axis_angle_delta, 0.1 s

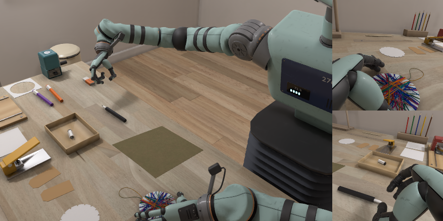R 437 -574 79, -1 63 -78, 100 1 -1, 13, tips 14 21 91, 15 57 91, 5 36 62. L 607 -105 9, -4 -82 -57, -99 11 -8, 81, tips 14 22 98, 18 -98 99, 4 -99 100. Camera 900 240 603, -55 -60 -57, -74 67 1

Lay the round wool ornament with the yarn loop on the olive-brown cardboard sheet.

right position: -1.0 -1.4 0.8; rotation: 1.00 -0.04 0.00 7.2; gripper: 1.3; index: 0.0 0.0 0.0; middle: 0.0 0.0 0.0
left position: 0.0 0.0 0.0; thumb: -0.1 -0.1 0.0; index: 0.0 0.0 0.0; middle: 0.0 -0.1 0.0
